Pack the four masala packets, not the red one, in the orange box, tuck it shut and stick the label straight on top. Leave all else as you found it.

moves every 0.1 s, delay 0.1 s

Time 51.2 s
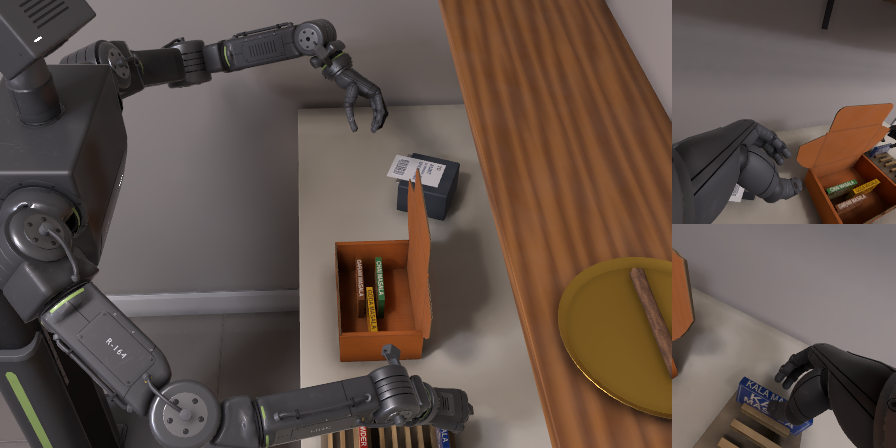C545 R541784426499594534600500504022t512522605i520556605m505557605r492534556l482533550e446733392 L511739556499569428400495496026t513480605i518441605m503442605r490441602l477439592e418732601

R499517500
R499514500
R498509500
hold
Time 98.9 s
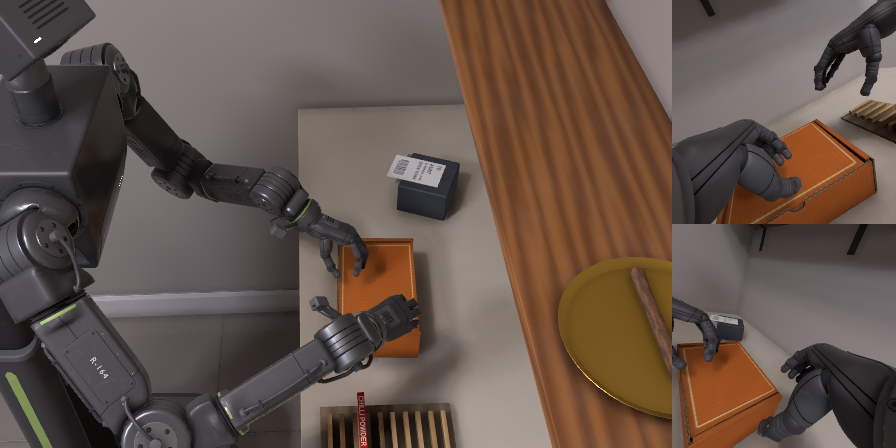C545 R518765459498588548582474550062t512502604i518577606m503576605r490577602l477578591e435746393 L502775494520592466402521501024t513479605i518443606m503442605r489442602l477440592e417767556

R499499499500499500500 L499499499 B500503498
R500499498 L499499498500499500500 B500505497
R500499498500499500500 L499499498 B499507496
R501499497500499500500 L499500497 B499508495
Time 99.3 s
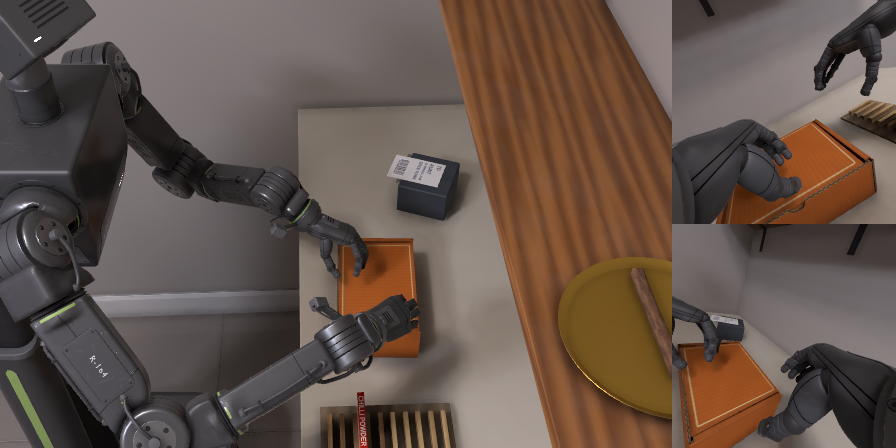C545 R518765459498588548582474551062t512502604i518577606m503576605r490577602l477578591e434746394 L502775494520592466402521501024t513479605i518443606m503442605r489442602l477440592e417767557

R501499496 L499500496500498500500 B499510494
R501499495500498500500 L499500494 B500512493
R502499495500498500500 L500500493500498500500 B500513492
R502499495500498500500 L500499493500498500500 B499514492
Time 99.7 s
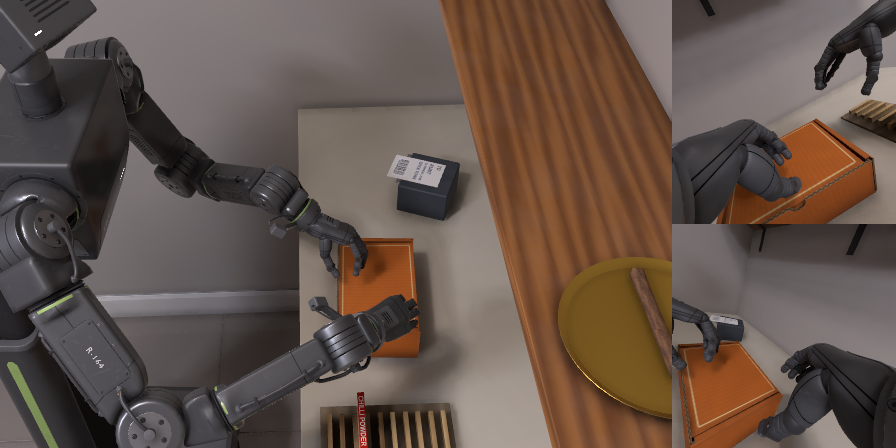C545 R518765459498587549583474550062t512502604i518577606m503576605r490577602l477578591e433745397 L502775494520592466402521501024t513479605i518443606m503442605r489442602l477440592e418767558

R503499494500498500500 L500499492500498500500 B499515491
R502499493499497500500 L499499492500497500500 B499516490
R502499492 L499499491 B499516490
R503500492500497500500 L500500491500497500500 B499516490
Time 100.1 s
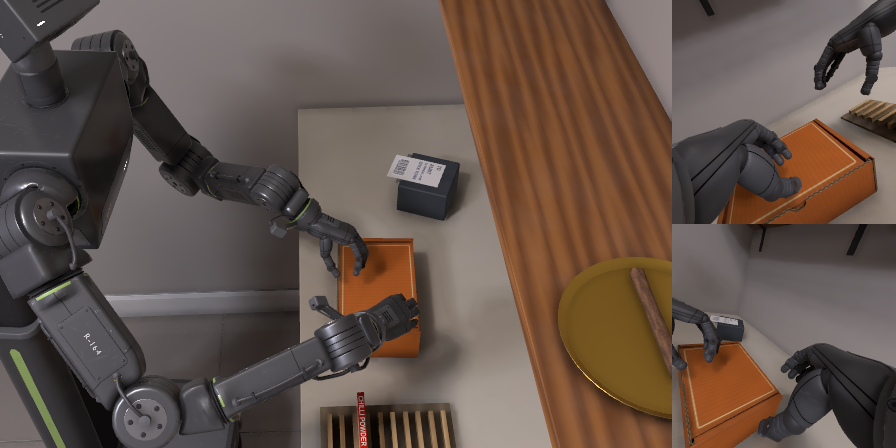C545 R518765459498588548583474550062t512502604i518577606m503576605r490577602l477578591e431745401 L502775494519592466402521502024t513479605i518443606m503442605r489442602l477440592e420768560

R503499492 L499499491 B499516490
R503499493500498499500 L499499491500498500500 B499516490
R502499493500498500500 L499499492500498500500 B499516491
R502499494499497500500 L499499492499497499500 B500515491
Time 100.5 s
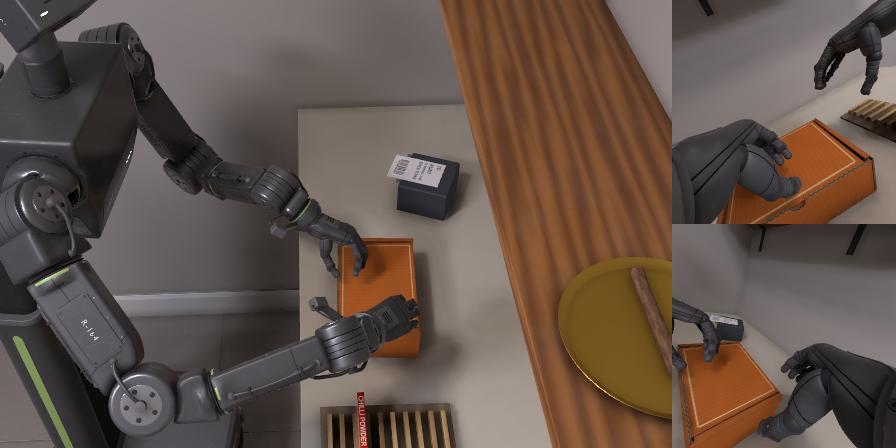C545 R518765459498587548583474550062t512502604i518577606m503576605r490577602l477578591e429744406 L502775494519592466402521502024t513479605i518443606m503442605r489442602l477440592e422768561

R502499494 L500499493 B500514492
R502499494500498500500 L500500493500498500500 B499513492
R502499494 L500500493500498500500 B499511493
R501499495500499500500 L499499494 B500509494
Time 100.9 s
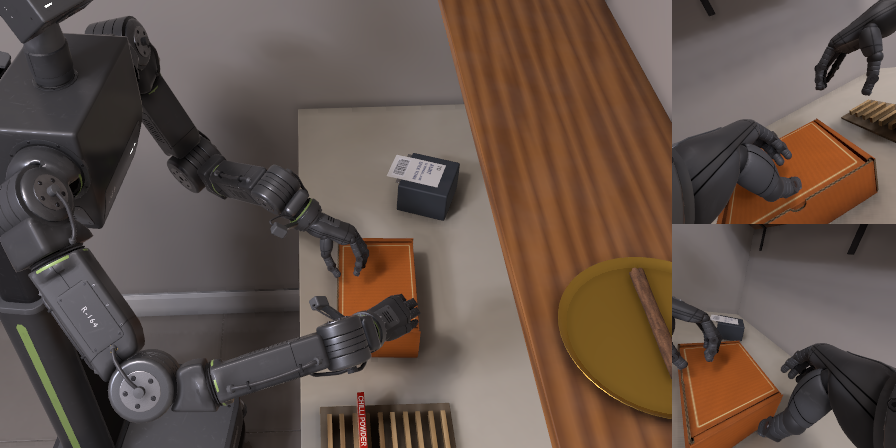C545 R518765459498588548583475550062t512502604i518577606m503576605r490577602l477578591e428743411 L502775494519592466402521502024t513479605i518443606m503442605r489442602l477440592e424768563

R501499496500499500500 L499499495 B500508495
L500499496500499500500 B499506496
R500500499500499500500 L499499498 B499504498
L498499499
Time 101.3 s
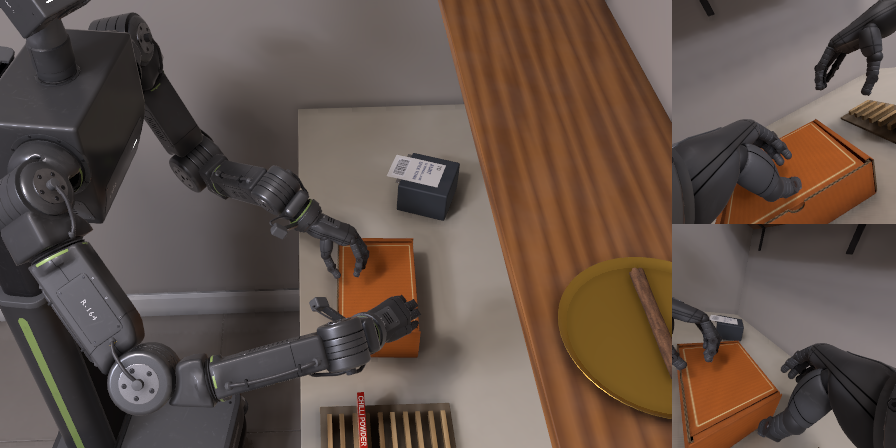C545 R518765459498588548583475550062t512502604i518577606m503576605r490577602l477578591e428742414 L502775494519592465402521501024t513479605i518443606m503442605r489442602l477440592e425768563

hold
hold
hold
hold
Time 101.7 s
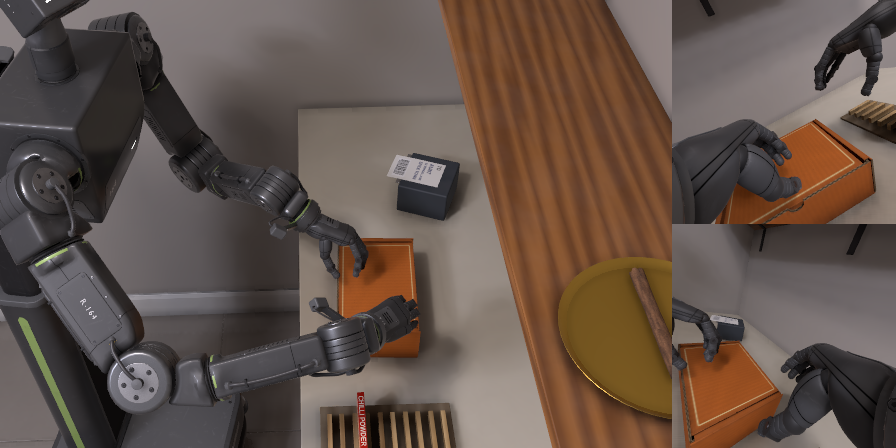C545 R518765458497587548582474551062t512502604i518577606m503576605r490577602l477578591e428742415 L502775494520592466402521501024t513479605i518443606m503442605r489442602l477440592e425768563

L499499503
L501499514501501498500e507497519
L503498528502501496500e509495535
L506498545503502494500e501496545
L509497558504503492500e493496550
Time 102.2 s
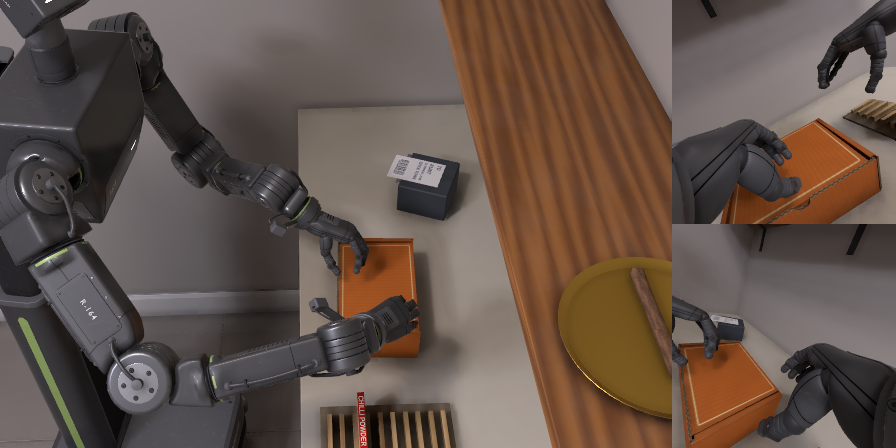C545 R518765458497587548582474551062t512502604i518577606m503576605r490577602l477578591e428742415 L502775497521592467403523502024t513479605i518443606m503442605r489442602l477440592e426768568

L509497564504504491500e489493554
L509496566505504490500e489488557
L509497567505503491500e488483558
L510497567505503491500e487479557
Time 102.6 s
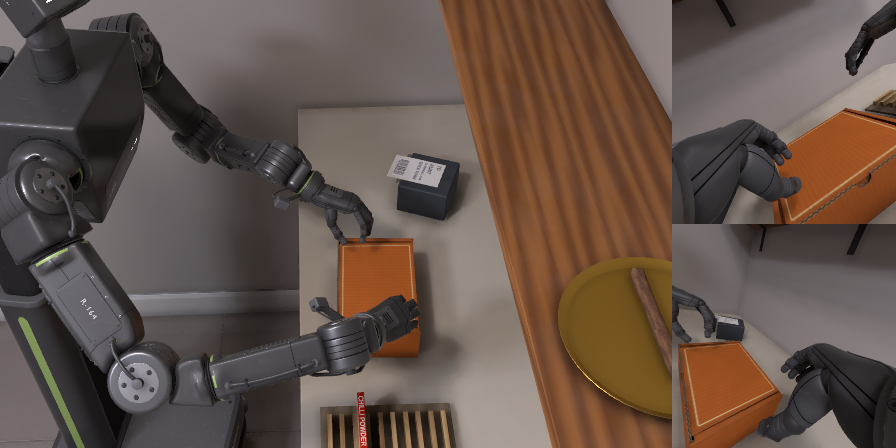C545 R518765459497587548582474551062t512502604i518577606m503576605r490577602l477578591e428742415 L506774517529591470406532507024t513479605i518443606m503442605r489442602l477440592e423765586

L510497567505503491500e486475556
L510497566505503490500e485472554
L510497566505503490500e485469551
L509497566505503490500e485467547
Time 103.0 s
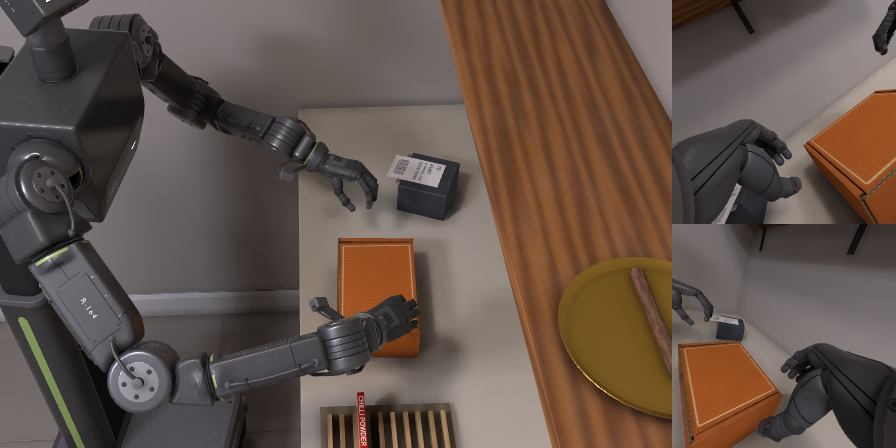C545 R518765459497587548582474551062t512502604i518577606m503576605r490577602l477578591e428742415 L510773540537589474410542513024t513479605i518443606m503442605r489442602l477440592e418758605

L509497566505504491500e485465543
L510497566505503491500e486464538
L510497566505503491500
L511498565505503490500
